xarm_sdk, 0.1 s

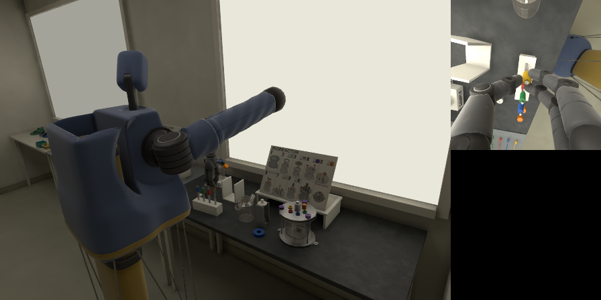R 539 132 201, 1 0 -100, -95 -31 -1, 5, tips 0 -17 176, 15 14 178, -15 8 177. Base. Camera -448 -1109 954, 63 71 -33, 73 -68 -6
arm.set_servo_cartesian([539.4, 132.1, 201.0, -179.5, -0.4, -71.7])
arm.set_gripper_position(27)
arm.move_thumb(0.0, -16.6, 175.9)
arm.move_index(15.2, 13.5, 178.1)
arm.move_middle(-15.2, 7.9, 176.8)
base.move(0.0, 0.0, 0.0)

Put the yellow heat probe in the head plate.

arm.set_servo_cartesian([544.4, 109.4, 245.2, -180.3, -0.2, -73.1])
arm.set_gripper_position(0)
arm.move_thumb(0.0, -4.6, 170.9)
arm.move_index(15.2, 1.5, 173.1)
arm.move_middle(-15.2, 0.9, 173.8)
